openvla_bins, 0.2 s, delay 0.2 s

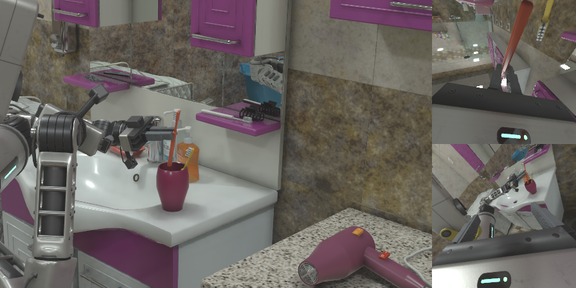R -256 -33 1355, -3 -8 100, 89 46 6, 110. L -117 -27 1849, 90 1 -43, 38 -49 79, 12. Camera 762, 3 -95 -30

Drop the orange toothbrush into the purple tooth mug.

128 128 128 128 128 128 255 125 147 141 128 128 128 0
